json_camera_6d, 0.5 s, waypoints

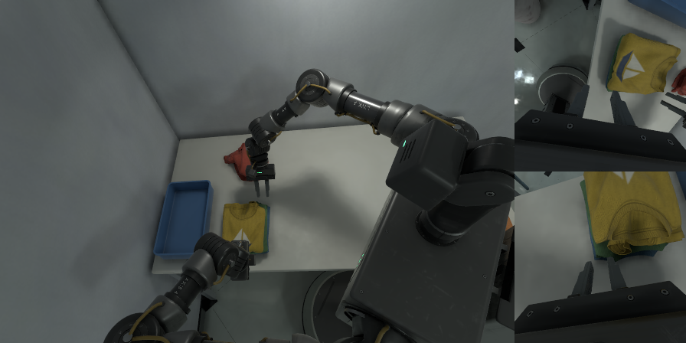R 23 89 1136, 11 90 43, -99 6 13, 26. L -37 293 921, 14 32 94, -1 -94 33, 40. Base. Camera 1074, -14 -55 -83
{"right": {"position": [0.023, 0.089, 1.136], "rotation": [-0.091, 0.439, -0.894, -0.990, 0.058, 0.129], "gripper": 0.026}, "left": {"position": [-0.037, 0.293, 0.921], "rotation": [-0.989, 0.060, 0.132, -0.014, -0.945, 0.327], "gripper": 0.040}, "base": [0.000, 0.000, 0.000]}

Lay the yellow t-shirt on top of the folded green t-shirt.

{"right": {"position": [-0.005, 0.100, 1.131], "rotation": [-0.077, 0.543, -0.836, -0.990, 0.060, 0.129], "gripper": 0.026}, "left": {"position": [-0.037, 0.293, 0.921], "rotation": [-0.989, 0.060, 0.132, -0.014, -0.945, 0.327], "gripper": 0.040}, "base": [0.000, 0.000, 0.000]}
